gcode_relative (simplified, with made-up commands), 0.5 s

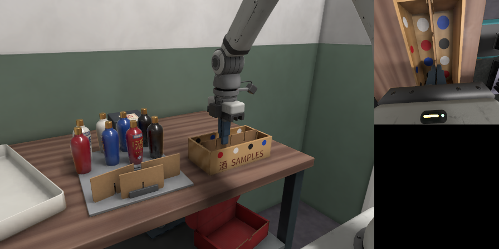R 549 -33 66, 0 0 -100, -100 -1 0, 2. Base. Camera -11 407 363, 82 -46 -33, -49 -87 0

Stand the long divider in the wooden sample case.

G91 G1 X0.5 Y-0.2 Z-6.9 A0.0 B0.0 C0.0 S22.0
